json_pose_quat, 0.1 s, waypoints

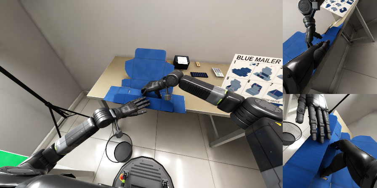R 542 26 814, 22 0 -98, 6 100 1, 96, tips 16 -12 123, 21 106 124, 4 109 125, -13 107 122, -27 102 104. L 405 103 780, 33 -22 -92, -62 68 -39, 30, tips 55 -104 74, 27 -143 97, 5 -154 100, -21 -150 90, -39 -121 88. Base. Head 10 43. Camera 122 15 1310, 64 13 -76, 17 -98 -2
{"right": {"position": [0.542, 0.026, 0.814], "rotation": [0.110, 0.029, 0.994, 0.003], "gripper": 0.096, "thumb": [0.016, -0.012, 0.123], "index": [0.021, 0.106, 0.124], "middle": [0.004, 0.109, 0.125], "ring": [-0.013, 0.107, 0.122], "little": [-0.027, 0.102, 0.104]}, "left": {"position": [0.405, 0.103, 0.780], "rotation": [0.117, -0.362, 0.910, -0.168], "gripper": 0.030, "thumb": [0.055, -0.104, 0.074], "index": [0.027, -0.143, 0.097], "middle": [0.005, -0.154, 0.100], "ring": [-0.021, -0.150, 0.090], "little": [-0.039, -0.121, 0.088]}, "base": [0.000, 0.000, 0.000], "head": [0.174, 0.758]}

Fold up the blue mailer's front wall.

{"right": {"position": [0.540, 0.024, 0.805], "rotation": [0.103, 0.029, 0.994, -0.005], "gripper": 0.091, "thumb": [0.020, -0.009, 0.125], "index": [0.023, 0.108, 0.123], "middle": [0.004, 0.104, 0.126], "little": [-0.028, 0.104, 0.102]}, "left": {"position": [0.407, 0.106, 0.776], "rotation": [0.058, -0.375, 0.918, -0.120], "gripper": 0.031, "thumb": [0.056, -0.104, 0.074], "index": [0.027, -0.143, 0.098], "middle": [0.004, -0.153, 0.101], "ring": [-0.023, -0.147, 0.095], "little": [-0.040, -0.123, 0.085]}, "head": [0.176, 0.758]}
